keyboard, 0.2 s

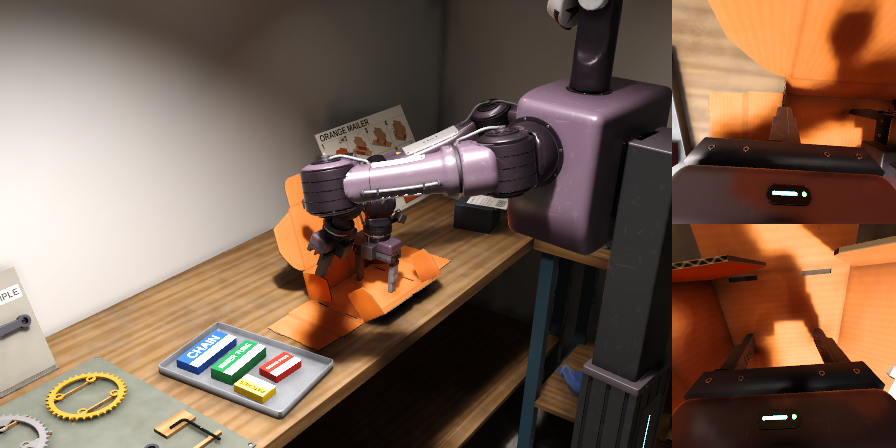R 105 905 1694, 0 100 0, 79 0 -61, 84. L -27 827 1596, -27 94 23, 64 0 77, 0. Base. Camera 1770, 0 41 91, 100 -1 0

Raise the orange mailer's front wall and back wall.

L> d1 f6 s1
